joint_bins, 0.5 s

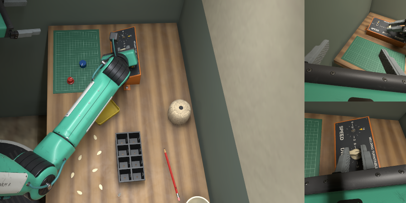R joints 21 3 -25 75 -143 44 -58, 696 -1 69, 57 58 -58, 82 -46 34, 24. L joints -17 33 -27 130 -28 -45 -132, 468 208 171, 92 -10 -38, -14 -99 -7, 110. Torso joints 815. Camera 264 -571 1090, 35 31 -89, 80 -59 11

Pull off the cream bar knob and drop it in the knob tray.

126 129 128 136 124 132 133 0 127 128 128 129 127 128 128 255 128
